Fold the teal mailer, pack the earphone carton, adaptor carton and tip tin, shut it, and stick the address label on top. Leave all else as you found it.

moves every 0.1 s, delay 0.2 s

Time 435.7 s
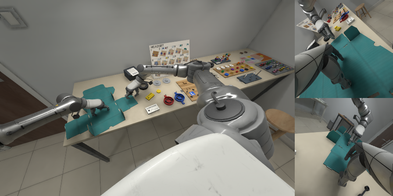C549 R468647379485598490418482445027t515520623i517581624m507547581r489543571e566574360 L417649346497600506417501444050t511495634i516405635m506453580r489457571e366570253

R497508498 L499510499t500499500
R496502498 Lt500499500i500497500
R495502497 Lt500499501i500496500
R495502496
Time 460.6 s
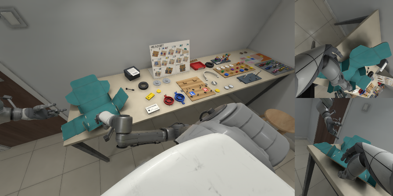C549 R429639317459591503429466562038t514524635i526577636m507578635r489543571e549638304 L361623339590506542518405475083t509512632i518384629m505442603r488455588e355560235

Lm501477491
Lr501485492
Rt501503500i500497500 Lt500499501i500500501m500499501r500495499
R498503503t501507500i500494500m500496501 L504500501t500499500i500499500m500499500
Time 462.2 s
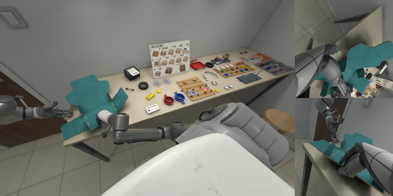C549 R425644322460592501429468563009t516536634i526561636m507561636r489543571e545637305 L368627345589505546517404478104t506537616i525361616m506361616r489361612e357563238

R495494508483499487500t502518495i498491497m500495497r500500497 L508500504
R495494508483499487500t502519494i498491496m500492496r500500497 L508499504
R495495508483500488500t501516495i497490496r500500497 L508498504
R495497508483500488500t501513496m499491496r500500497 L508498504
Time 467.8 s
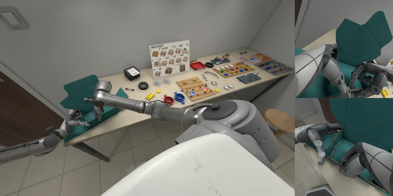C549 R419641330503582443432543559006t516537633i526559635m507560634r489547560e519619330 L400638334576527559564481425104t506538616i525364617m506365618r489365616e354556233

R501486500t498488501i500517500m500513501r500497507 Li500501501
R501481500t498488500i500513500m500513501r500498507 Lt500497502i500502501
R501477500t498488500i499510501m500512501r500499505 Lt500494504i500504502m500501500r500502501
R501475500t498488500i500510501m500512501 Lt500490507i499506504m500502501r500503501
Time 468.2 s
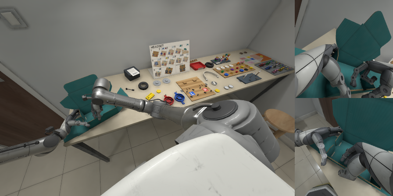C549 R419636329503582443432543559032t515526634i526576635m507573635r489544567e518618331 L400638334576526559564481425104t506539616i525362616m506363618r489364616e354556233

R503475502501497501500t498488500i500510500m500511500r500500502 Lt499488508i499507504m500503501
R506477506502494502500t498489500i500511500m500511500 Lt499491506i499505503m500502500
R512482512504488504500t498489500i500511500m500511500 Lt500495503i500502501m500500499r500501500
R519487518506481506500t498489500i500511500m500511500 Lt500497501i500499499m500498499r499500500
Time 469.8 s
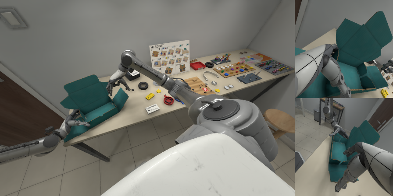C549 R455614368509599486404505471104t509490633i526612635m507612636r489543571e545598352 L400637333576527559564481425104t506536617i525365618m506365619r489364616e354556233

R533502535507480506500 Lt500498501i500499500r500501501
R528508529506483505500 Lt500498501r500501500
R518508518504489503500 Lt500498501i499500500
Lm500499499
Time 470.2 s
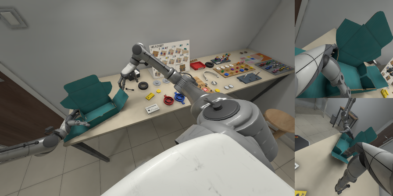C549 R469615384502600498418500443104t509490633i526612635m507612636r489543571e554592355 L400637333576527559564481425104t506537616i525363617m506364618r489364616e353556233

L501504499t501498501r500501500
Li500501501r500499500
Lt501498501
hold
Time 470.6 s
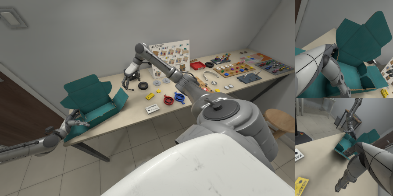C549 R472617388500600500422500438104t509490633i526612635m507612636r489543571e555591355 L400637333577527559564482425104t506538615i524363617m506363617r489364615e354556233

R500500499 Lr500501501
R499500499 Lt501499501i499501501
R499500499
hold
Lt501497502i500503501
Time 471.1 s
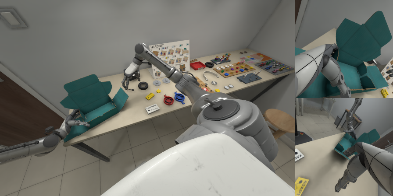C549 R472617387500600500421500438104t509490633i526612635m507612636r489543571e555591355 L400637333577527559564481425104t506538615i525362616m506363617r489364616e354556233

Lt500494505i499505503m500501501r500502501
R501505498t501505501i500498501m500498500 Lt500490507i499507504m500502501
R502520497499500502500t501509501i500494501m500494500 Lt500485510i499508505m500504502r500503501
R501531496497501504500t502511500i500491500m500491499 L501503499t499485509i499508504
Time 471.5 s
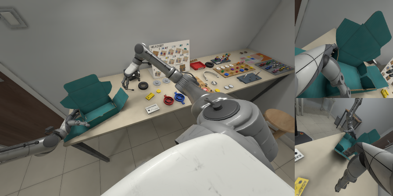C549 R472617387500600500421500438104t509490633i526612635m507612636r489543571e555591355 L400637333576527559564481425104t506539615i525363616m506364617r489364616e354556233

R499533497495501507500t502510500i500490500m500490500 Lt499486508
R495525496493500509500t502510500i500491499m500489500 Lt499490506i500503502
R490510492491500511500t502510500i500490500m500489500 L501504501t499491505i501503503m500503502
R484499487491500513500t502510500i500490500m499491500 Lt499494503i501502502m500502502r500501501
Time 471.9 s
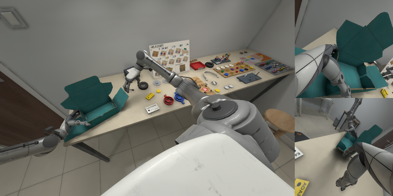C549 R472628386494600496421493439085t511502634i526602636m507603635r489543571e556597352 L400637333577527559564481425104t506533619i524369620m506367619r489365616e353555233

R480498483490500514500t501504500i500495500m499496500 Lt499495503i500501502m500501502r500501500
R476501481489500514500t501504501i500496500m499499501 Lt500496502i500500501m500500501
R473506479489499513500t500501500i500499500m500500501 Lt500497501
R472508478489500513500t500508500i499496500m500496500r500500498 Lt500498501r500499500
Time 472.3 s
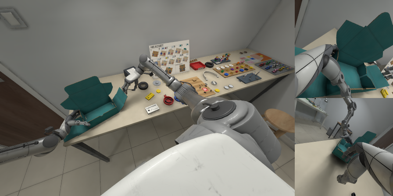C549 R465629381475595482425469442059t512513634i526590636m507586635r489543571e554604348 L399637333576527559564481425104t506534619i525368620m506367620r489365616e353556233

R472508478489500514500t501515498i499493499m500492498r500500497 Li500501501m500499500
R474506479489500514500t500499500i500498500m500501500r500500501 Lt500496503
R476505480490500512500r500500502 Lt500495503i500502501m501500500r500501501
R477503481493500509500m500506501 Lm500501500
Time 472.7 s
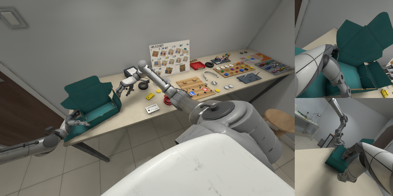C549 R453632372456583466434445449048t514521634i525586635m507583635r489543569e548612342 L400637333576527559564481425104t506536618i525366620m506367621r489364616e354556233

R480500483m500502500 Lt501496502i500502501
R482498485502500499500
R483498486506500494500i500502500 Lt501493505i499503502r500502501
R483500486508500490500i500503500 Lt501491506i499505502
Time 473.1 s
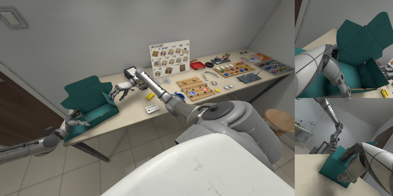C549 R443633363446573458443431455055t513515634i525585635m507587635r489543571e542617336 L400637333576527559564481425104t506536617i525365619m506367621r489364616e354555233

R484502487510500487500 Lm500501501
R487504489511501485500i500501500m500501501 Li500503502
R491506492512501485500i500499500 Lt501494504i500501501r500501500
R494507495511500486500 Lt501495503m501500500
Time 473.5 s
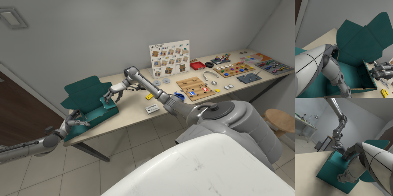C549 R436633358457583466434445448056t513515634i525588635m507586635r489543571e539616337 L400637333576527559564481425104t506535618i525367620m506367621r489365616e354556233

R497507497509500489500t500501500 Lt500496502
R499505499507500492500 Lt500497502r499500500
R500503499 Lt500497502i500501501
Lt500496502
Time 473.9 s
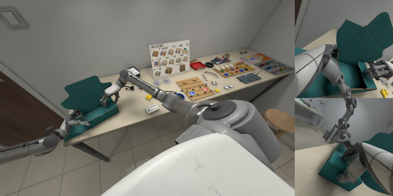C549 R433636356475595480425468442057t513514634i525587635m507587635r489543571e537613341 L400637333577526559564481425104t506535618i525366620m507367621r489364616e354556233

Lm499500500r501500500
Lt501495503i499502501
R501502499502500500500t500503500i500497500 Lt501493505i499504502m500501500r500501500
R501507498507500500500t501505500i500495500 Lt501492505
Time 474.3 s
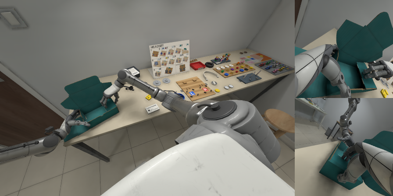C549 R433637356478596483424472441056t513515634i525587635m507587635r489543571e536612341 L400637333576527559564481425104t506536617i525365619m507366621r489364616e354556233

R502510498513500500500t500500499i500495500 Lt501492505
R502510497516501500500t500507499i500497500m500496499r500500499 Lt501491505
R502509498518502500500t500506499r500500498 Lt501492505
R503509498519502500500t500507500i500498500m500495500 Lt500496502i500502501
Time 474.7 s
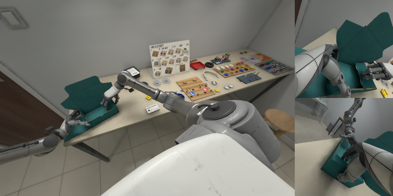C549 R434640356478597496424480438052t513517634i525583635m507587635r489543571e538613340 L400637333577526559564481425104t506535618i524366620m507367621r489364615e354556233

R503508498518502500500t500505500i500496500m500497500r500500498 Lt500497502i500501501
R502508499517503499500t500504500i500495500m500497500
R502507500515504499500t500504500i500495500m500497500 Lt500497502r499500500
R502505500512504499500t499504500m500497500 Lt500496503
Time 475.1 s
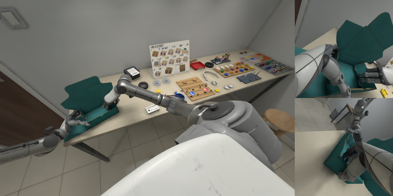C549 R435643357478595523422497438042t514523634i525580635m507582635r489543569e543617338 L400637333577526559564481425104t506535618i525366620m507367621r489364615e353556233

R502504501509503499500t500505500m500497500 Lt500494504i500503502
R502503501506502498500t500505499i500497499m500497499 Lt500493504r501500500
R502502502t500505499i500496499m500496499 Lt500493504
R502500502499499501500t500506499i500496500r500501499 Lt500494503
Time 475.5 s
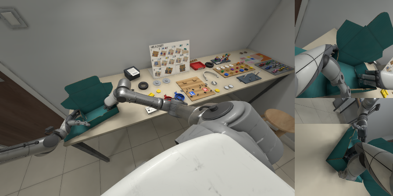C549 R435645358481590539419508442034t515527634i525577635m507578635r489543568e544619334 L400637334576526559564481425104t506536618i525366620m507367621r488364615e354556233

R503499502497497504500t500506499i499496500m500497500r500501498 Lt500495503i500502501
R504499501496497505500t500506499i499494499m500497500r500501497
R504498501495496506500t500507499i499492499m500496500 Lt500496503m499500500r499500500
R504497501494496507500t500508498i500492498m500496499r500500498
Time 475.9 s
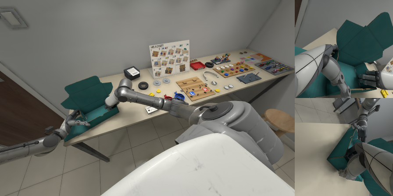C549 R436645358478590537420505440027t516532633i525576635m507574634r489544567e546619335 L400637334576526559564481425104t506535617i525366620m507367621r489364615e354556233

R504497502494496508500t500509498i500493499m500496499r500501498 Lt500495503i499502501
R504497502494496508500t500510497i499493498m500496499r500501498 Lt500493504m500501500r500501500
R503497502494496507500t500510497i499493498m500496499r500501498e505500498 Lt500491506i499504502m500502501
R503498501495495507500t499511497i499493498m500496499
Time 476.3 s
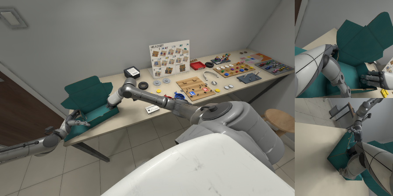C549 R437645358467590528424491436018t516535633i525570635m507569633r489545564e550619334 L400637333577527559564481425104t506536617i525366620m506367621r488364615e354556233

R503499501495495507500t499511497m500496499
R503498501495496506500t499512496i500494499m500496499 Lt500493504i500501501m501500500r500499500
R503498501495497506500t499513496i500494499m499495499 Lt501495503
R502498501495497506500t499514496i499494499m499495499 Lt501496502i500500501m500499499
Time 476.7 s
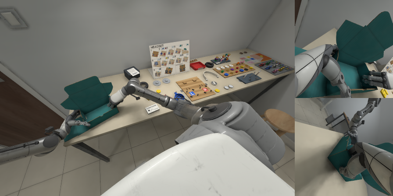C549 R438644359456588518430478432010t517539632i525566634m507565633r489546563e553619334 L400637333577527558564481425104t506535618i524368620m506368621r489364615e354556233

R502499501496497505500t499515495i499494498m500494498
R501499500t499516494i499493498m500493497r500499501 Lt501496502i500501500
Rt499517494i499492498m500492497 Lt501495504i499502501m500500501r500501500
Rt499518493i499491498m499492497 Lt501494504i499502501m500501501
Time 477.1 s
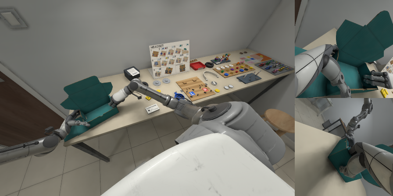C549 R439644359449585511435469431006t517541632i525563634m507564633r489546563e555619333 L400637333577527558564481425104t506536617i525365620m507366620r489363615e354556233

Rt499520492i499491497m499491496 Lt501492506i499503502
Rt499522491i498490497m499490496
Rt499523490i498489496m500489495 Lt501492505m500501500
R501498500t499524490r500501499 Lt501494504i500502501r500499500
Rt499526489i498488496m500488495 Lt501495503i500501500
Rt499527488i498488495m499487494 Lt501495503m500499500
Rt499528487i498487495 Lt501496502i499500500r500501500
Rt499528487i498486495m498486493 Lt501496502
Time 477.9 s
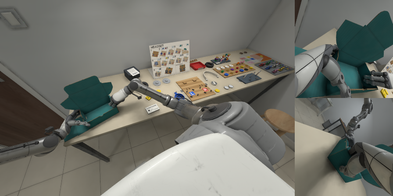C549 R439644359449585511434470431004t517541633i525562635m508562634r489546563e555619334 L400638333577527558564481425104t506536618i525366620m507367621r489363615e354556233

R501498499500500500500t499529486m498486492r500500499 Lt501494504i499502501m500501500
R500499498503502495500t498526488i498488495m499487493 Lt501490507i500505503m500502501
R499501498507505490500t497521492i498491497m500490495r500501498 Lt501487508i500506503m500503501
R498503498507505492500t496517494i499494498m500492496 L500503501t500488508
R499504499504503496500t495514495i499495498m499494497 Lt500490506i500503502
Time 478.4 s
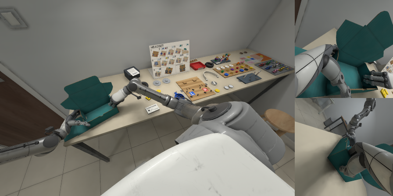C549 R439644359454588516431476432004t517541633i526561635m507562634r489546562e555619334 L400637333577527558563481425104t506535618i524367620m507367621r489364615e354556233

R500505499t494513495i500496498m499495497 Lt499492504i500503502m500502501
R500508499501501499500t494511496i500497499m500496498 Lt500494503i500502502
R500510499t494510496i500498499 Lt500495502i500501501m500501500r500499500
R500512499500500498500t494509497i499498500m500496499 Lt500496502
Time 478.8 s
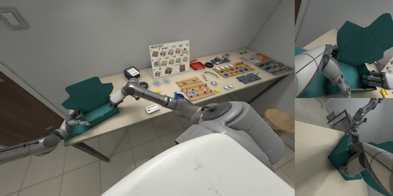C549 R438645360460589523427484434005t517541633i526562634m506561633r489547560e553619335 L400637334577527559564481425104t506533619i524369621m506368622r489364615e353556233

R500513499500500498500t501511497i499496499m500497500 Lt500497502i501501501
Rt501510497 Lt500494504i501502502m500501501r500501500
Rt501510497m500498499 Lt499491505i500505502m500502501r500502501
Rt500510497 Lt500492504i500504502r500501501
